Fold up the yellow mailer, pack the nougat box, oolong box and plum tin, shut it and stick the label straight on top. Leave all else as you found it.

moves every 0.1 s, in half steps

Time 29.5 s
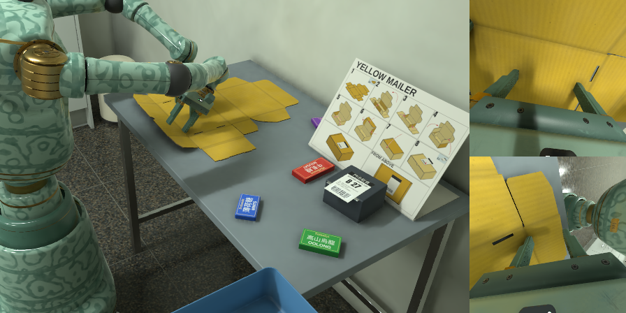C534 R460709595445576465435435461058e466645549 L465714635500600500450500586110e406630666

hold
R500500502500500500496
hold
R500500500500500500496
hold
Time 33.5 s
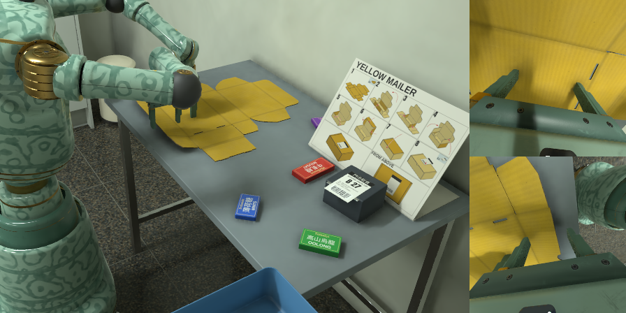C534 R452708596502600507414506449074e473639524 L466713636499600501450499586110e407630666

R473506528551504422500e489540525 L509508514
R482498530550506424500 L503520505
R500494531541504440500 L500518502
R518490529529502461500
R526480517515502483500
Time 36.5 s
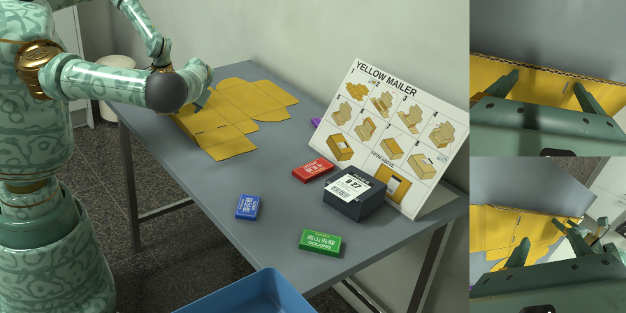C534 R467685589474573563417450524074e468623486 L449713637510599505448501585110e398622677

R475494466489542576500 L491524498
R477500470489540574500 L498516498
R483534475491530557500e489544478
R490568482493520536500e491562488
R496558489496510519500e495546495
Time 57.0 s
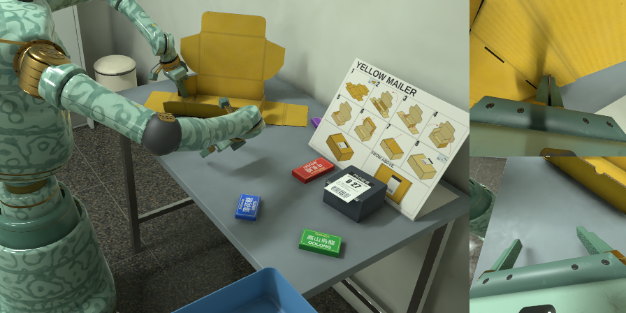C534 R493707568461571558569480570110e465648486 L462713658530594513447505585002e392625683

hold
hold
hold
R503492467500502498500 L494514501501500504500
R504484432502504498500 L494508501499502494500
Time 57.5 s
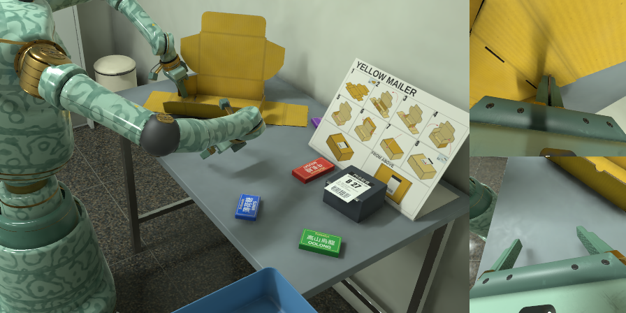C534 R494706565462571559569480570110e465647484 L462713658531594513447506585002e392625683

R502480414504504497500 L492500502499504484500
R501480416503502495500 L490492502499508476500
R501480418501502496500 L491490506499516476500
R502482422502504498500 L491490508498526480500
R500490449 L490494512500534488500
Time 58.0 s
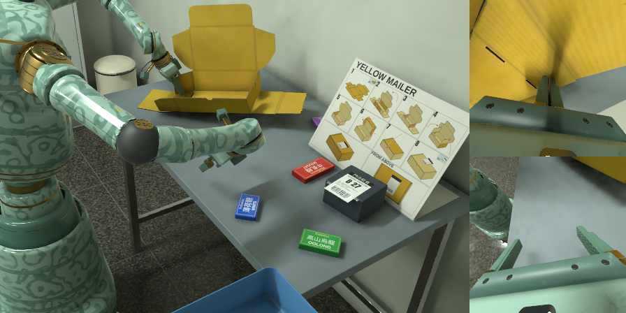C534 R494701541467571562571476566110e456642468 L460711659547588503462517591002e383626690

L489498515501542494500
L490502519502548498500e463506520
R500500502 L492502520502552498500e469508517
L494500520501552496500e478508511
L498498519501550496500e483512508
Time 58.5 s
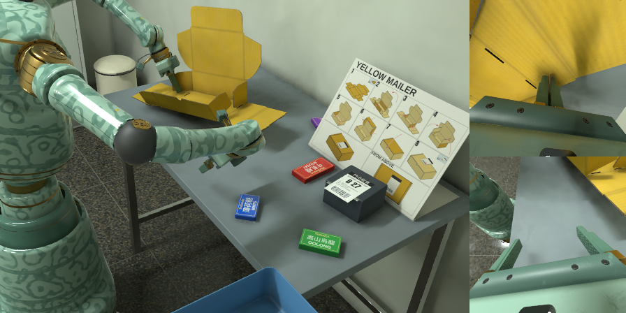C534 R495701541466571562571476566110e455641467 L458710663544588482506517598002e375627695

L500498518501546496500e485522507
L501500516502542498500
L502500512502534498500
L502500508501526496500
L501500506501516496500
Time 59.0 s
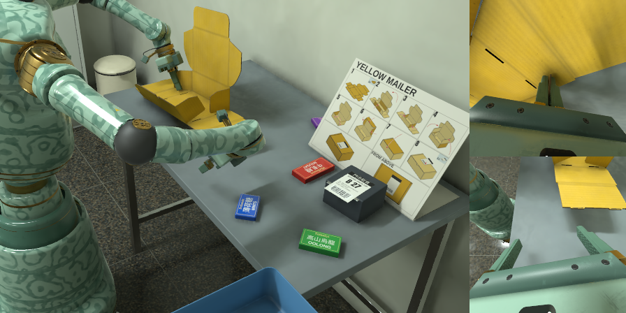C534 R494701541466571562571476566110e455641467 L458710666537588470536516592002e373632695

L501500504499508496500
hold
L500500500500502498500
hold
hold
hold
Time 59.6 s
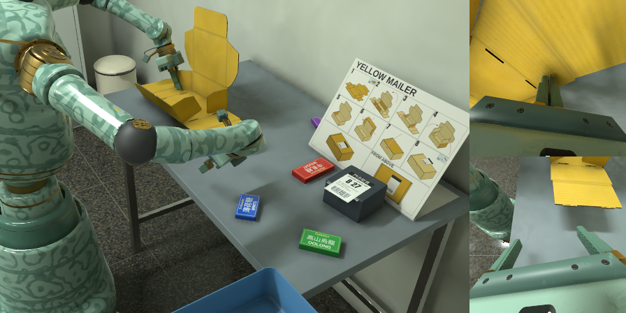C534 R494701541466571562571476566110e455641467 L458710667536588469538516591002e373633695

hold
R498498500
R496498501
hold
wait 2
R502510512 L500498502495504495500
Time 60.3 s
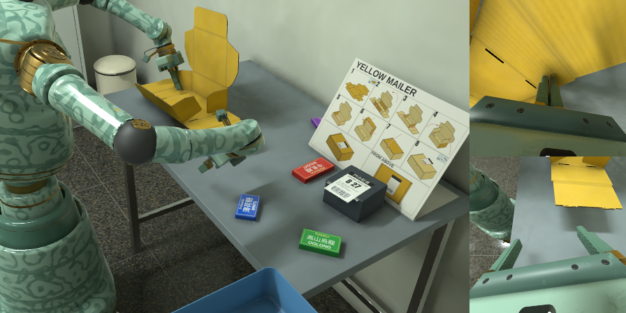C534 R494701541466571562571476566110e455641467 L458710667536588469538516591002e373633695

R503522526 L501494506490510492500
R493530536498504502500 L502492510488512492500
R480532543497506505500 L502492508488510492500
R468526554497506505500 L501492504492506493500
R462518565497506505500e512506518
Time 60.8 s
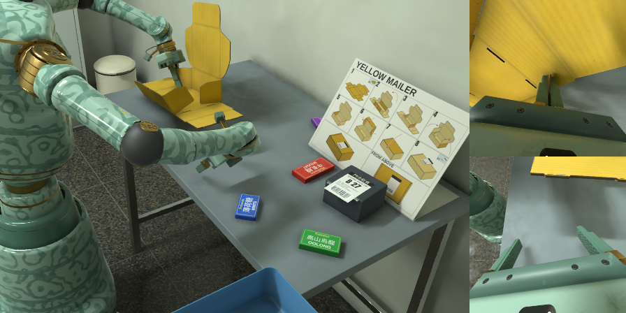C534 R491708551466571562574479564110e458645472 L459709668537583459546522586002e371637696

R461510569
R466504564 L500502498
R478496541 L502504498509502502500
R490490519 L501510496520502506500
R497484505 L503510493526500507500
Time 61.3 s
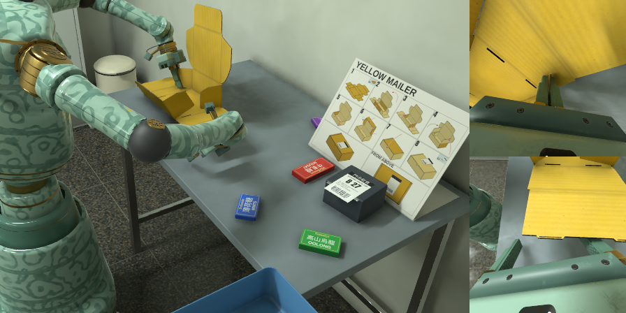C534 R484709564466571561575481563110e460646476 L459710668534587465546517587002e373635695

R498482502 L501510494524500507500
R498482502 L500508498522500508500
R497484505 L500510500522502508500e531472483
R495486505 L500508498520502506500e529476484
R495488505 L500504498517502505500
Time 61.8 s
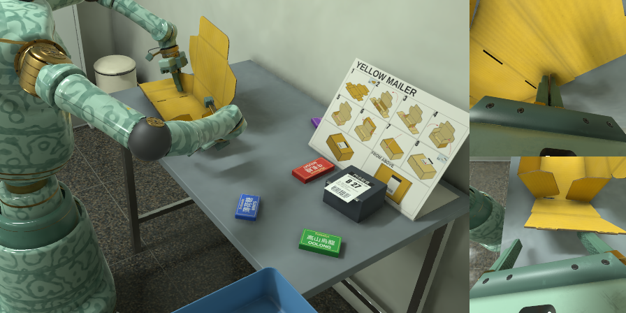C534 R484705565467571562575481563110e460644475 L459712667528594481545504589002e380629692

R496492503
L496506503511502506500
hold
hold
hold
L495504495509488506500
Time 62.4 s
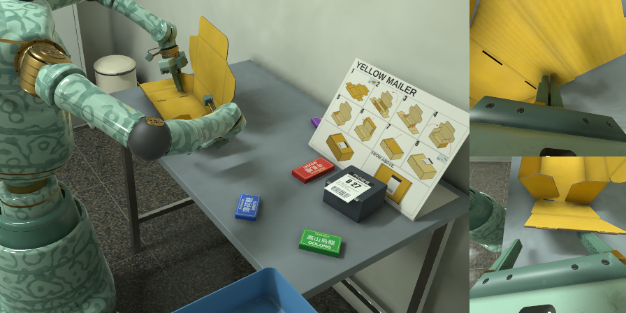C534 R483704566466571561575481563110e460644475 L459712667528594483545503589002e380629692

L492504489509472506500
L492502483509460506500
L492504481508454507500e520484488
L494502479507450505500e523488485
L496502478505450505500e523494485
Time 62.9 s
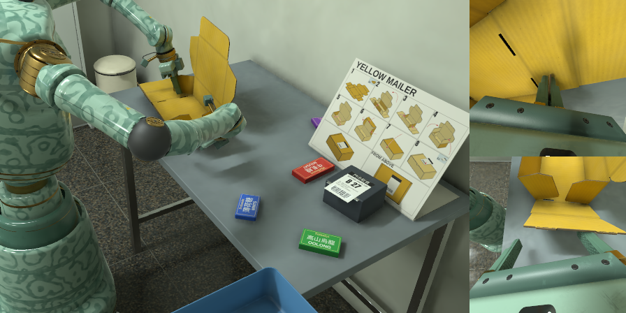C534 R483704566467571562575481563110e460644475 L458712663530595494509503600002e383625690

L500500480505452505500e525500483
L500502482505460503500
L502500489504476501500
L499500496
hold
